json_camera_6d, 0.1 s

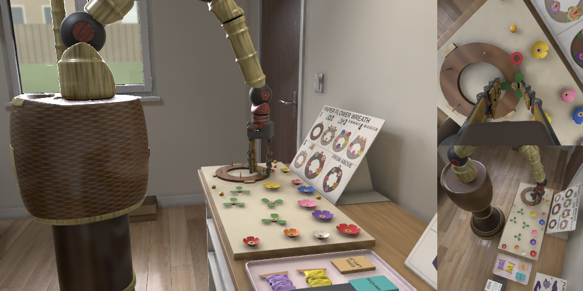R 159 86 1366, 3 97 23, 89 8 -46, 50. Base. Camera 445, -2 -97 -22
{"arm": {"position": [0.159, 0.086, 1.366], "rotation": [0.462, -0.214, 0.861, 0.887, 0.081, -0.455], "gripper": 0.050}, "base": [0.000, 0.000, 0.000]}

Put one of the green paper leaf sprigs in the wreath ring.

{"arm": {"position": [0.159, 0.086, 1.367], "rotation": [0.462, -0.214, 0.861, 0.887, 0.081, -0.455], "gripper": 0.060}, "base": [0.000, 0.000, 0.000]}
